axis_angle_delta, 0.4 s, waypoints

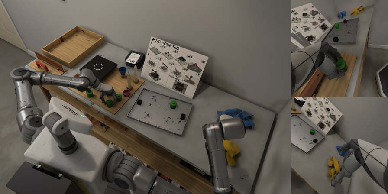R 396 -555 1124, 0 0 -100, 100 0 0, 104, tips 9 -10 133, 26 112 135, 7 113 135, -11 43 72. L 525 112 899, -22 -14 -97, -53 85 0, 35, tips 14 -25 134, 26 -75 135, 7 -76 135, -11 -43 70. Base. Camera -206 -425 2002, 60 23 -77, 35 -94 0

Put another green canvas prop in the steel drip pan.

right position: 0.0 0.0 0.0; rotation: -0.82 -0.55 0.18 0.1; thumb: 0.0 0.0 0.0; index: 0.0 0.0 0.0; ring: 0.0 0.0 0.0
left position: 0.1 0.0 1.6; gripper: 1.9; thumb: 0.3 -3.5 -1.2; index: -0.3 2.0 -0.6; middle: -0.1 1.8 -0.7; ring: 0.0 0.0 -0.4
base: 0.0 0.0 0.0
